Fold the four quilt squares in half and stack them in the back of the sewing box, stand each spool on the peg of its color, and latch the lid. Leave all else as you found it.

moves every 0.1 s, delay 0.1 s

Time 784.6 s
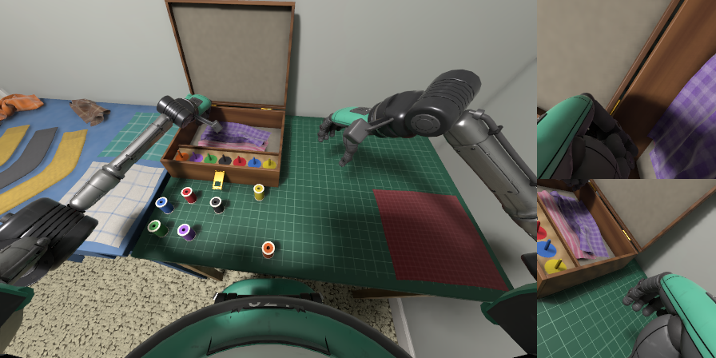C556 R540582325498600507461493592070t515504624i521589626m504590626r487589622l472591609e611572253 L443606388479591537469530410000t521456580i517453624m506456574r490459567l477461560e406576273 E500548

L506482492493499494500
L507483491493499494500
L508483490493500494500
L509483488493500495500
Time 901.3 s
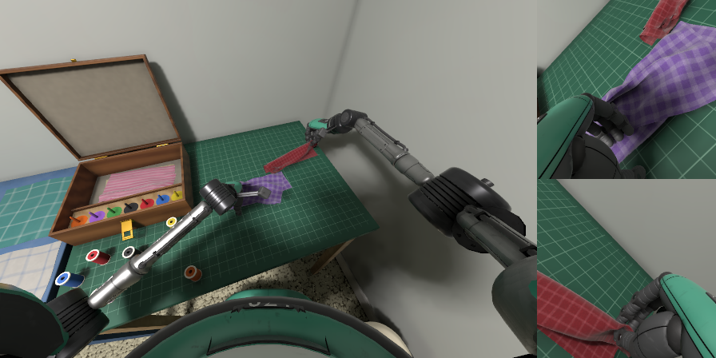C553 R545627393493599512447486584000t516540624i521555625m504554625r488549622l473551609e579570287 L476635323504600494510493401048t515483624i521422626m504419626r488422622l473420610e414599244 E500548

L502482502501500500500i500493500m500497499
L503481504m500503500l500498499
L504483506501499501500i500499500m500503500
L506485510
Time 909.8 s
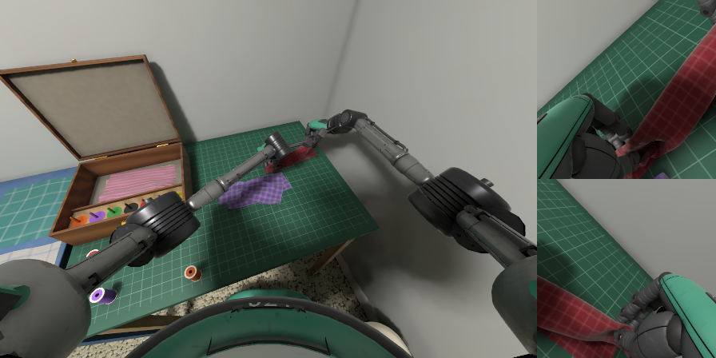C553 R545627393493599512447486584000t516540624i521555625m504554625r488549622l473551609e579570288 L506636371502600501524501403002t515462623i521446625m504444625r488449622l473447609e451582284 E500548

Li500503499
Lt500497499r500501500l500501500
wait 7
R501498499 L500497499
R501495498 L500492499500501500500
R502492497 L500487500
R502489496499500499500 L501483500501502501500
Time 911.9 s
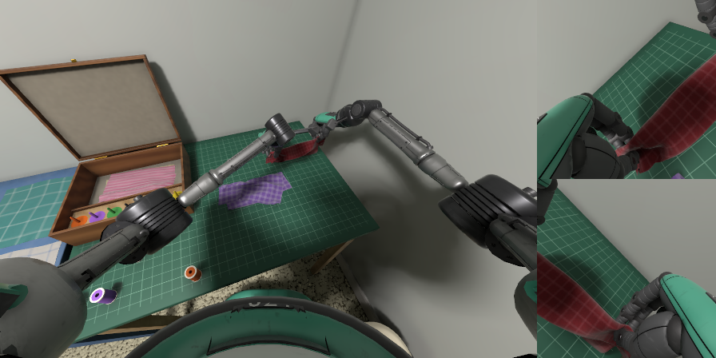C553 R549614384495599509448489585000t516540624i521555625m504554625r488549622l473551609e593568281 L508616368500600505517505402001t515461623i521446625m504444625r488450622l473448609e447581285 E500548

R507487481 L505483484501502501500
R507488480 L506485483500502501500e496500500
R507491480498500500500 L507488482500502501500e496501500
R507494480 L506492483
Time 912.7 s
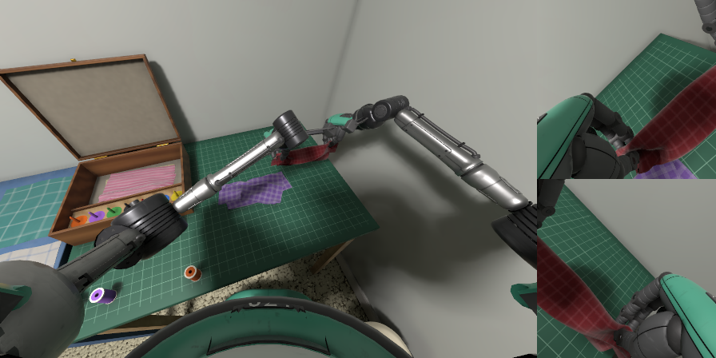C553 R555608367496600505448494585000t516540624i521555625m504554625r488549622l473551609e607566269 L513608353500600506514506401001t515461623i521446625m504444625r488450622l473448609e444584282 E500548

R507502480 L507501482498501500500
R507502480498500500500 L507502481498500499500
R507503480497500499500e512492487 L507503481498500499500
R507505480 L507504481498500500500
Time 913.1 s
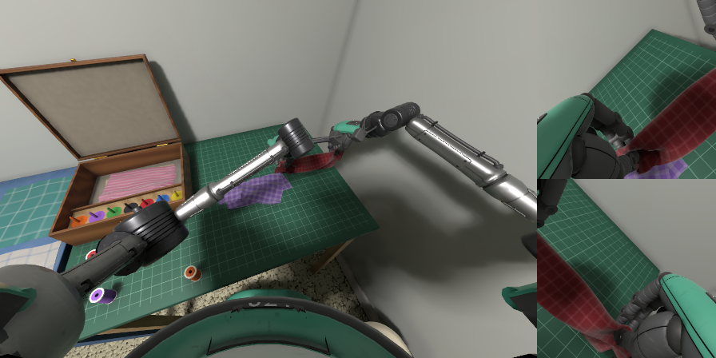C553 R558608360497600503448496585000t516540624i521555625m504554625r488549622l473551609e611565264 L515608346501600504514504401001t515461623i521446625m504444625r488450622l473448609e445586281 E500548

R507506482498499500500 L507505482498500500500
R506507484498499500500 L506505483
R505505488 L505505487499500500500
R503504491499500500500 L503504492499500500500
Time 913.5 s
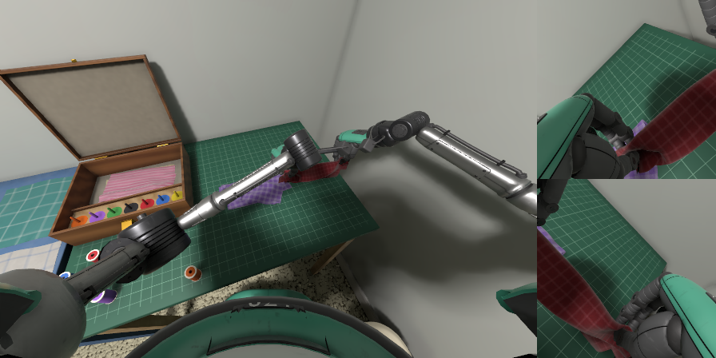C553 R561611352498600501447498585000t516540624i521555625m504554625r488549622l473551609e615562258 L518611338501600502514501401001t515461623i521446625m504444625r488450622l473448609e446588278 E500548

L502501496
R500500499
hold
hold
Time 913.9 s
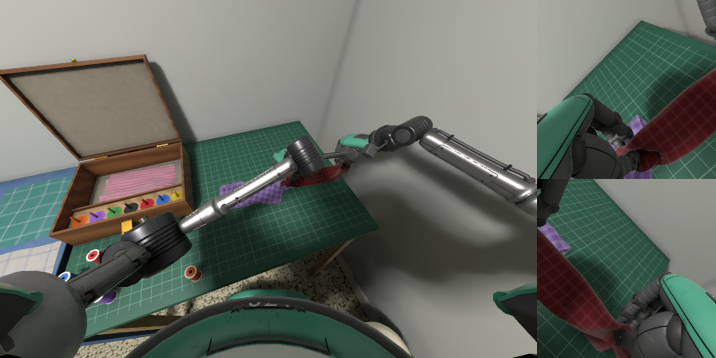C553 R561612350498600500447499585000t516540624i521555625m504554625r488549622l473551609e617562256 L519612336501600501514501401001t515461623i521446625m504444625r488450622l473448609e446589277 E500548

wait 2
R500502500 L500502500
R500505500 L500505499
R500508499 L500509499
R500511498 L500511498500500499500e496502499
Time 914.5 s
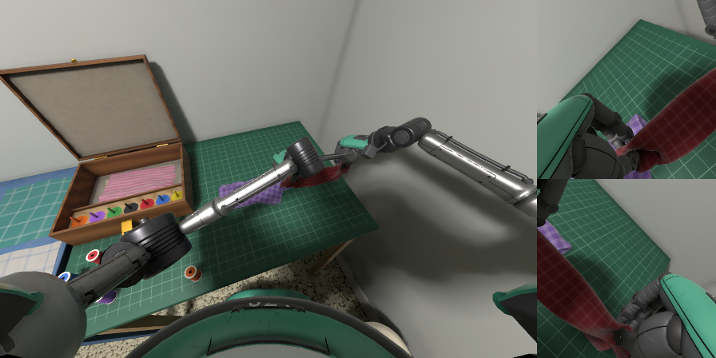C553 R561614350498600500447499585000t516540624i521555625m504554625r488549622l473551609e616562256 L519614336501600501514501401001t515461623i521446625m504444625r488450622l473448609e446590277 E500548

R501513497 L500512497
R501513496 L501513496
R502513496 L501514496
R502513495 L501513495
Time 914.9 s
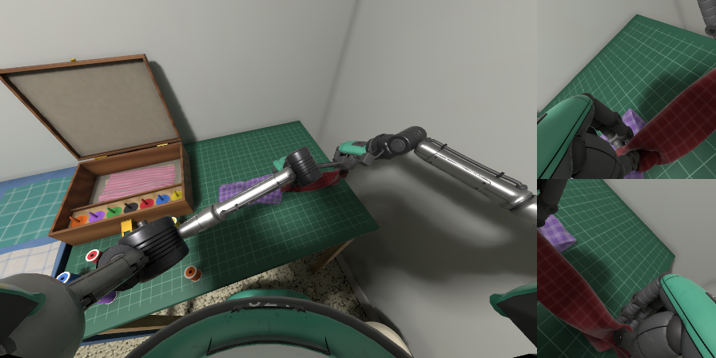C553 R562620348498600499447499585000t516540624i521555625m504554625r488549622l473551609e616563255 L520619334502600501514500401001t515461623i521446625m504444625r488450622l473448609e445591275 E500548

R502512494500501499500 L501512494
R502511494 L501511494
R502511493500500500500 L502511493
R502510491 L502510491
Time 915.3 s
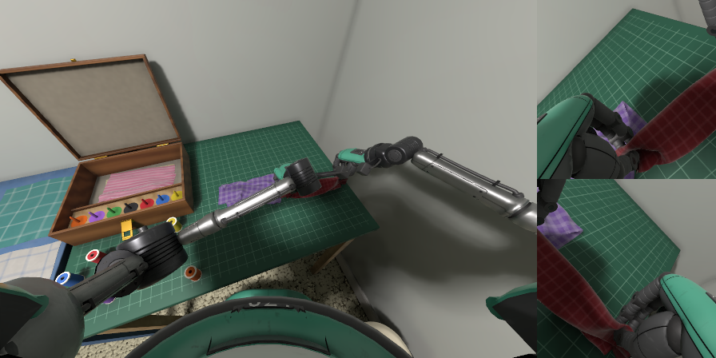C553 R563625345499600500448500585000t516540624i521555625m504554625r488549622l473551609e617564253 L520625331502600501514500401001t515461623i521446625m504444625r488450622l473448609e445593273 E500548

R502510489 L502510489
R502509488 L502509488
R502508487 L502508487
R501506487 L502506487
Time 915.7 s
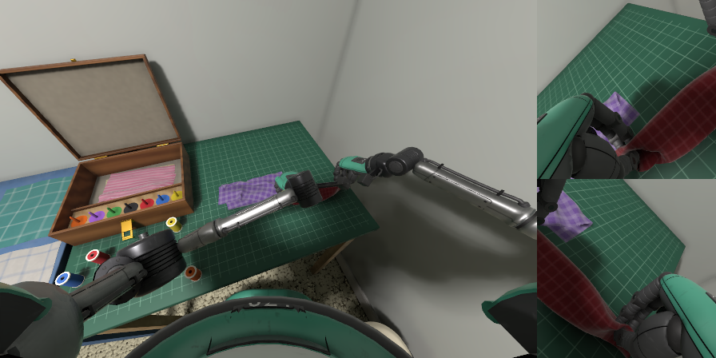C553 R564629340499600500448500585000t516540624i521555625m504554625r488549622l473551609e619563249 L521629326502600501514500401001t515461623i521446625m504444625r488450622l473448609e444595270 E500548

R501505487 L502505488
R502504487 L502505487
R502505487 L502505486499500500500
R502504487 L502504486
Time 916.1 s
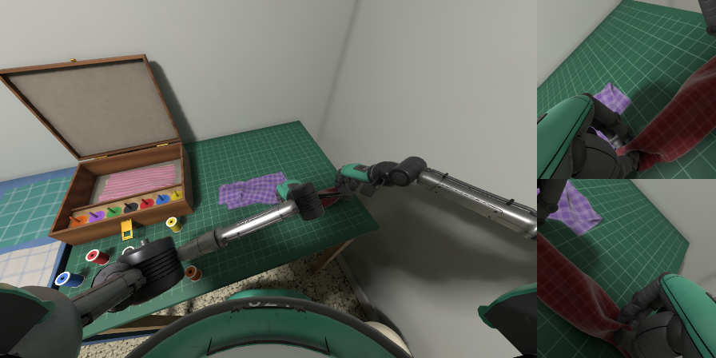C553 R565631335499600500448499585000t516540624i521555625m504554625r488549622l473551609e621560246 L522631321502600500514500401001t515461623i521446625m504444625r488450622l473448609e444597267 E500548

R501504486 L502503486e498501497
R501503486 L501503486
R501502486 L501502487
R501501488 L501501488
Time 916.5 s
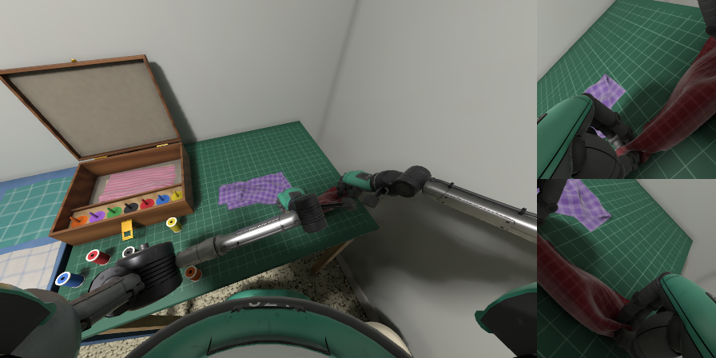C553 R565633329499600500448499585000t516540624i521555625m504554625r488549622l473551609e623557242 L523632315502600500514500401001t515462623i521446625m504444625r488450622l473448609e443598265 E500548

R501500491 L501500491
R501500494 L500501494
hold
R500500499
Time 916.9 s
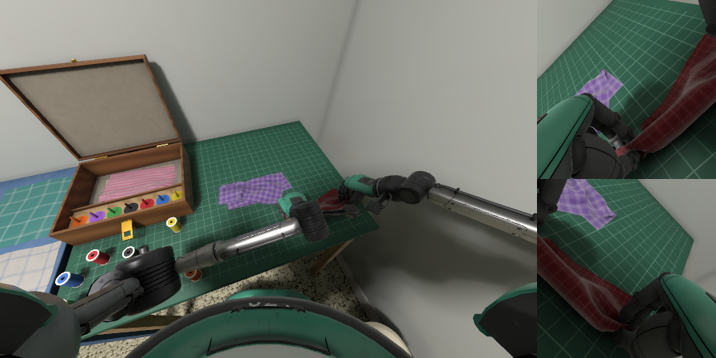C553 R565633326499600500448500585000t516540624i521555625m504554625r488549622l473551609e624555241 L523633312502600500514500401001t515462623i521446625m504444625r488450622l473448609e443598264 E500548

L500499500
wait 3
R499500501t500503499i500497499m500500499r499502500l499502500 L500500501t500499500i500501500m500499500r499498500l499498500
R499500503t500494500i501506500m500508500r499512501l498509501 L499500503t500507501i500492501m500492501r499489501l499492501
R499500503t499483500i501516500m500513500r499524502l499518501 L499500504t500516501i500483501m500486500r500483501l499480501
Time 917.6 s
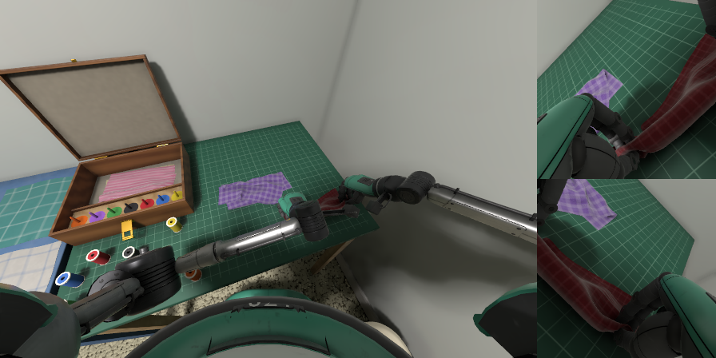C553 R565633327499600499448500585001t516540624i521555625m504556625r487553622l472554610e623556241 L523633313502600500514500401004t515463623i521445625m504442625r487447622l472445609e443598264 E500548

R499499503t499480501i500517500m500517501r500518500l501522500 L499500503t500518501i500483500m500487500r501482500
R499499503i500514500m500513500r501508498l501516499 L499499503i500487500m500489500l499486499
R499499503r501506498l501509499 L498499503r500491499l501492499
R498500504m500503500 L498500503
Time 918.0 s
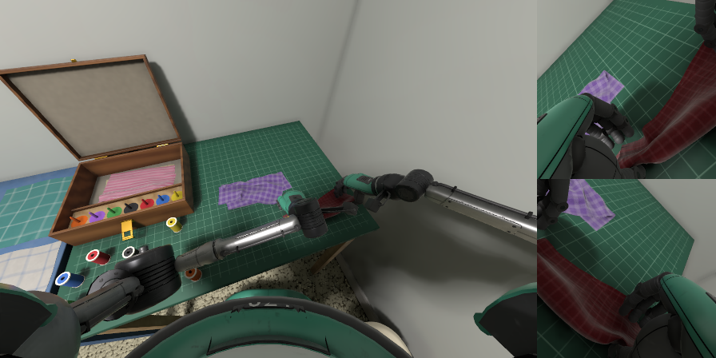C553 R565633328498600499448500585038t515520625i521574625m504573625r488570621l472575610e623557242 L522633314502600500514500401038t515480624i521427625m504427625r488428622l471425609e443598265 E500548

R498500504 L499500503
R499500503 L499500503
R500500503 L499500503
R499500503 L499500503
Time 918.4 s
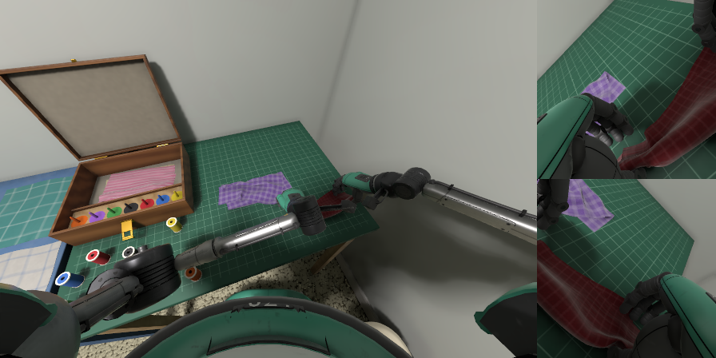C553 R564633329499600499448500585040t514519625i521575625m504574625r488575621l472577610e622558243 L522633315502600500514500401040t515481624i521426625m504426625r488425621l472423609e442598265 E500548

R498499503 L499499503
L499499502
hold
hold
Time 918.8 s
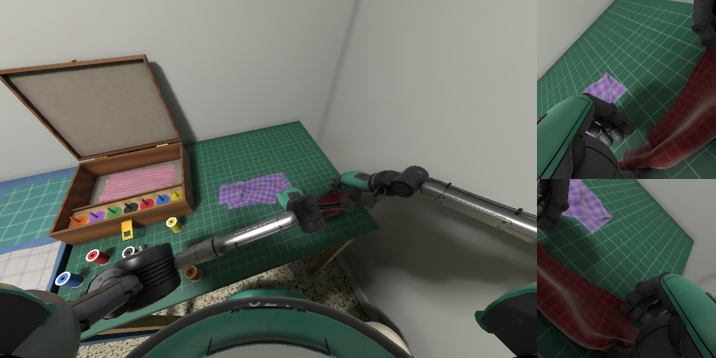C553 R564633330499600500448500585040t514519625i521575625m504574625r488575621l472577610e622559243 L522633316502600500514500401040t515481624i521426625m504426625r488425621l472423609e442598265 E500548

hold
R500497500 L500497500
R500494500 L500494500
R500491500 L500491500
R500488500 L500488500
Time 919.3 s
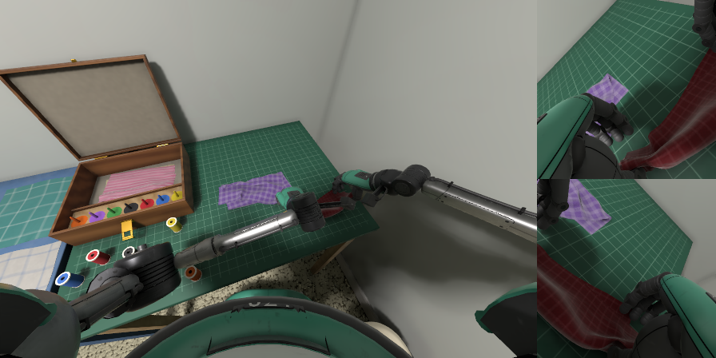C553 R564631330499600500448500585040t514519625i521575625m504574625r488575621l472577610e622558243 L521630316502600500514500401040t515481624i521426625m504426625r488425621l472423609e443597266 E500548

R500486500 L500485501501501500500
R499484501 L499484501
R498484502 L498485502500500501500
R497485502 L498485502
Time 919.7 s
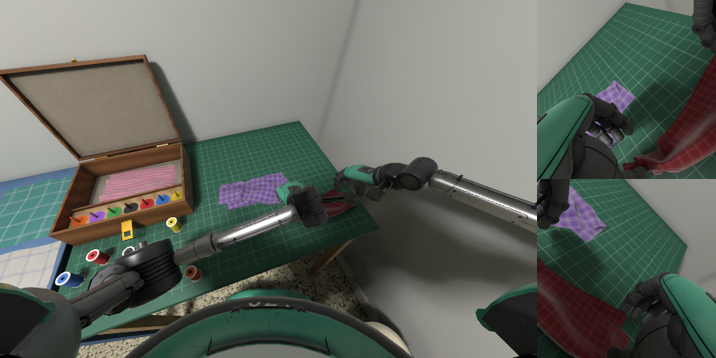C553 R564625331499600500448500585040t514519625i521575625m504574625r488575621l472577610e623555243 L521624317502600501513500401040t515481624i521426625m504426625r488425621l472423609e443597267 E500548

R495485504 L497485504
R494486505 L495485506e497495508
R494487506 L494487507
R494489506 L494489506
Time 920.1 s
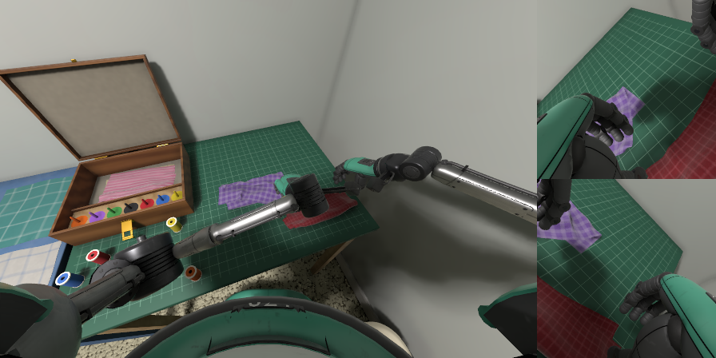C553 R561618333498600500448500585040t514519625i521575625m504574625r488575621l472577610e623555245 L519618319501600501513501401040t515481624i521426625m504426625r488425621l472423609e442595270 E500548

R495492505 L496492505
R496495504 L497495503
R498497502 L498497502
hold
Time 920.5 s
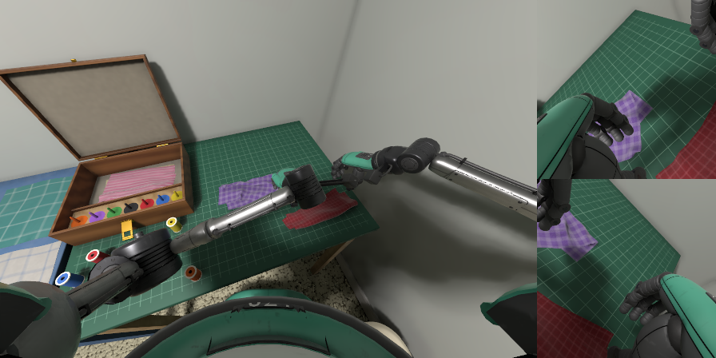C553 R560616334499600499448500585040t514519625i521575625m504574625r488575621l472577610e622557246 L518615321501600501513500401040t515481624i521426625m504426625r488425621l472423609e442594271 E500548

hold
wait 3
R499500500
hold
hold
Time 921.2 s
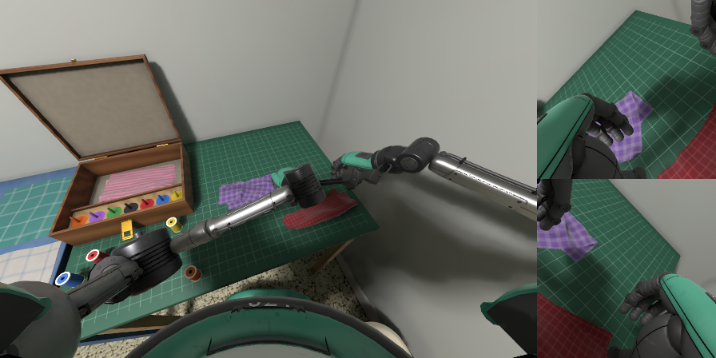C553 R559616334499600500448500585040t514519625i521575625m504574625r488575621l472577610e622557246 L518615321501600501513500401040t515481624i521426625m504426625r488425621l472423609e442594271 E500548

hold
R497499499t501497500i500502500m500503500r500503500l500503500 L496499499t500502500i500497500m500497500r500498500l500497500
R493498499500501501500 L491498498500501500500
R488497499m500502500 L486497498500502500500t500502500m500498500r500498500l500498500
R484497499499502500500 L481496499500502500500
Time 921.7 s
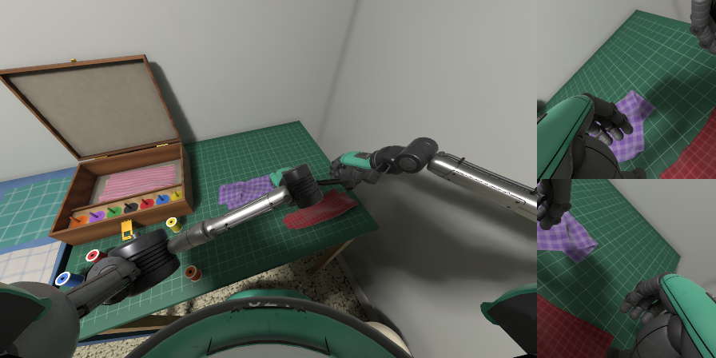C553 R557616334498600500448499586044t515517625i521576625m504577625r488577621l472579610e621558247 L515615320501600501512500401044t515482624i521424625m504423625r488423621l472421609e438594270 E500548

R480497499499503500500 L477495499500503500500
R478497499500503500500e494508509 L474495498500503500500
R478497498500503500500 L472495499500503500500
R477497498500503500500 L473496499500504500500
